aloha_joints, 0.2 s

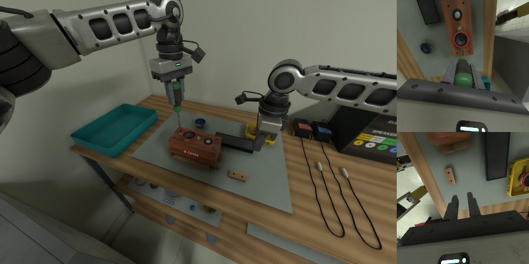R joints 98 47 -93 107 96 -91 -9, 424 -186 993, 0 0 -100, 93 -36 -1, 22. L joints 108 16 -92 66 -76 99 -81, 522 75 1100, 1 -1 -100, -74 68 -1, 29. Torso joints 412. Base. Head 0 40. Camera 124 0 1294, 77 1 -64, 1 -100 0
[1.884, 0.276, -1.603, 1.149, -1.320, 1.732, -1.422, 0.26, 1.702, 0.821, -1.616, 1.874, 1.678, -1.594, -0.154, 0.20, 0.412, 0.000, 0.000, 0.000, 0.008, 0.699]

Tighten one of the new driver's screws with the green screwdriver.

[1.854, 0.284, -1.569, 1.158, -1.357, 1.747, -1.951, 0.00, 1.702, 0.819, -1.615, 1.870, 1.679, -1.595, -0.156, 0.20, 0.411, 0.000, 0.000, 0.000, 0.008, 0.699]
